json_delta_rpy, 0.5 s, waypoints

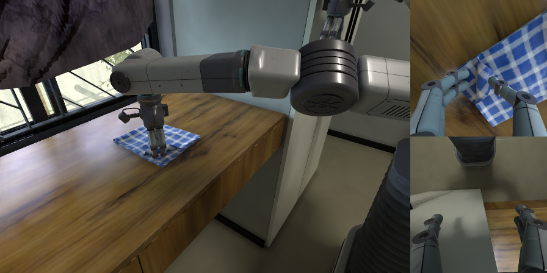R 490 22 1088, 0 0 -100, 0 100 0, 126, tips 0 -75 146, 12 74 147, -12 74 147. L 774 521 865, 3 -2 -100, 83 -56 4, 34, tips 0 26 145, 12 -25 146, -12 -25 146. Camera 310 869 1250, 54 -66 -53, -78 -62 -2

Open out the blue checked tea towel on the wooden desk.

{"right": {"position": {"x": -0.1, "y": 0.1, "z": 0.0}, "rotation": {"roll": 0.1, "pitch": -0.1, "yaw": 0.0}}, "left": {"position": {"x": -2.9, "y": -0.9, "z": -10.0}, "thumb": {"thumb_x": 0.0, "thumb_y": 0.4, "thumb_z": -0.3}, "index": {"index_x": 0.0, "index_y": 0.2, "index_z": -0.2}, "middle": {"middle_x": 0.0, "middle_y": 0.2, "middle_z": -0.2}}}
